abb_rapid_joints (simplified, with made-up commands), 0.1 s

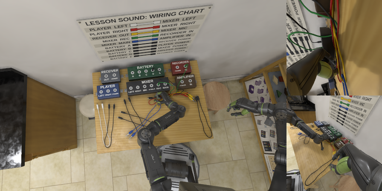R joints 60 35 -37 90 90 -87 2, 496 -117 1077, -32 28 -90, 65 76 1, 6, tips 15 32 124, 15 62 126, 6 43 74, -10 40 66, -22 39 60. L joints 59 27 -89 74 7 -92 50, 571 299 832, -7 79 -61, -99 -11 -3, 6, tips 15 -32 124, 16 -62 126, 6 -44 75, -10 -40 66, -21 -39 59. Torso joints 461. Base. Camera 337 359 1965, 21 3 -98, 13 -99 0
T_ROB_R: MoveAbsJ [60.4,34.8,-36.5,89.8,90.4,-87.3,1.7], v10, fine, tool0;
T_ROB_R: g_MoveTo 5.6;
T_ROB_R: Set_thumb [15.0,31.9,124.4];
T_ROB_R: Set_index [15.4,61.6,125.7];
T_ROB_R: Set_middle [6.1,43.4,74.4];
T_ROB_R: Set_ring [-9.7,40.0,65.8];
T_ROB_R: Set_little [-21.6,39.3,59.6];
T_ROB_L: MoveAbsJ [59.2,26.6,-89.4,73.6,7.1,-91.7,50.1], v10, fine, tool0;
T_ROB_L: g_MoveTo 6.0;
T_ROB_L: Set_thumb [14.7,-31.8,124.4];
T_ROB_L: Set_index [15.6,-61.5,125.5];
T_ROB_L: Set_middle [6.2,-44.0,74.5];
T_ROB_L: Set_ring [-9.8,-39.9,66.2];
T_ROB_L: Set_little [-21.1,-39.0,59.5];
Set_torso [460.8];
Set_base [0.0,0.0,0.0];

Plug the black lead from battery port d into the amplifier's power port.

T_ROB_R: Set_thumb [14.9,31.5,124.0];
T_ROB_R: Set_index [15.9,61.4,125.4];
T_ROB_R: Set_middle [6.1,43.5,74.0];
T_ROB_R: Set_little [-21.5,39.3,59.7];
T_ROB_L: MoveAbsJ [59.2,27.0,-89.4,73.8,7.0,-91.6,50.1], v20, fine, tool0;
T_ROB_L: g_MoveTo 6.2;
T_ROB_L: Set_thumb [16.0,-31.0,124.9];
T_ROB_L: Set_index [15.3,-61.8,126.1];
T_ROB_L: Set_middle [6.2,-43.5,74.6];
T_ROB_L: Set_ring [-9.9,-39.9,66.1];
T_ROB_L: Set_little [-20.8,-38.9,59.5];
